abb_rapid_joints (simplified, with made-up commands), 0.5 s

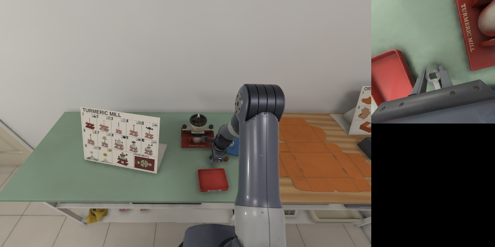R joints -3 57 89 20 36 -109, 506 72 16, -2 20 -98, 99 10 0, 31. Torso joints 573. Base. Camera 22 162 781, 70 7 -71, 11 -99 0
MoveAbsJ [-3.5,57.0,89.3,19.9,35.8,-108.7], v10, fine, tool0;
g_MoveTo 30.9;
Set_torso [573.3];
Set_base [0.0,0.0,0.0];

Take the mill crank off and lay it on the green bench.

MoveAbsJ [-3.3,57.3,89.2,20.6,35.7,-109.5], v10, fine, tool0;
g_MoveTo 45.9;
Set_base [0.0,0.1,0.0];
